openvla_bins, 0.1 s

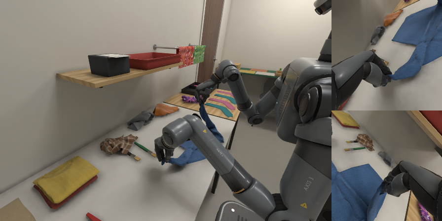R 204 -49 848, -1 90 44, -95 -15 27, 0, tips 14 38 124, 24 51 125, 6 51 126, -13 48 121. L 3 201 634, -1 90 43, 41 39 -82, 0, tips 14 -36 124, 24 -50 125, 6 -53 126, -13 -47 121. Base. Camera 1317, 2 -90 -43

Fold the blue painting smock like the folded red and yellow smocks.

120 136 118 127 120 124 0 128 128 128 128 128 128 128 128 128 128 128 128 127 127 130 128 131 129 0 128 128 128 128 128 128 128 128 128 128 128 128 128 128 128
